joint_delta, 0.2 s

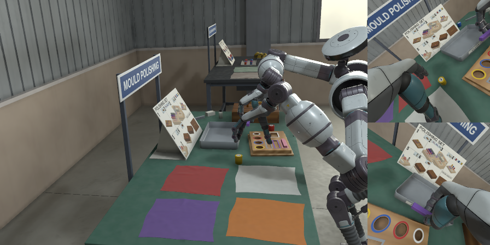R joints 140 4 -91 108 67 -89 94, 603 267 118, 0 -1 -100, 98 19 0, 11, tips 22 41 153, 30 73 154, 6 73 155. L joints 17 63 59 121 77 -98 7, 490 610 146, 0 0 -100, -100 0 0, 119, tips 21 14 152, 30 -130 154, 6 -130 154. Torso joints 291. Base. Camera 111 2077 733, 41 -85 -31, -91 -42 -6

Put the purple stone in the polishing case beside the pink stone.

R501467512524502480531489t502514496i500492498m500495498 L500500500500500500500500 B500500500
